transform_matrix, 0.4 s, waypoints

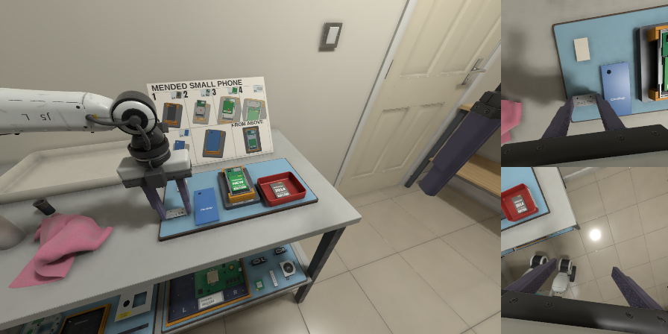R 391 -281 217, 0 0 -100, 0 -100 0, 128. L 401 263 31, 0 0 -100, 46 -89 0, 51. Base. Head 11 37. Camera 155 17 395, 78 15 -61, 19 -98 0
right matrix: 1.000 -0.001 0.001 0.391 -0.001 -1.000 0.000 -0.281 0.001 0.000 -1.000 0.217; gripper: 0.128
left matrix: 0.888 0.459 -0.004 0.401 0.459 -0.888 0.000 0.263 -0.003 -0.002 -1.000 0.031; gripper: 0.051
base: 0.000 0.000 0.000
head: 0.193 0.653

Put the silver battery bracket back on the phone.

left matrix: 0.888 0.460 -0.003 0.409 0.460 -0.888 0.000 0.256 -0.003 -0.001 -1.000 0.068; gripper: 0.041
